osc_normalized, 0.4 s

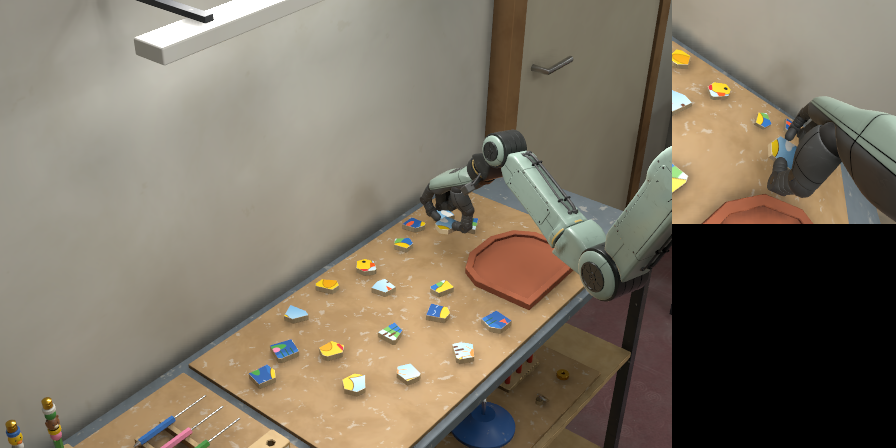R 669 -143 82, 0 0 -100, 100 -6 0, 21, tips 23 28 129, 23 83 131, 8 54 76, -14 52 67. Base. Camera -359 1302 1227, 58 -61 -54, -74 -68 -2

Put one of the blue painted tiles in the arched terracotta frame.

[-0.143, -0.118, -0.045, 0.002, 0.007, 0.575, 0.89, 0.000, 0.000, 0.000, 0.000, 0.000, 0.000, 0.000, 0.000, 0.000, 0.000, 0.000, 0.000, 0.000, 0.000, 0.000]
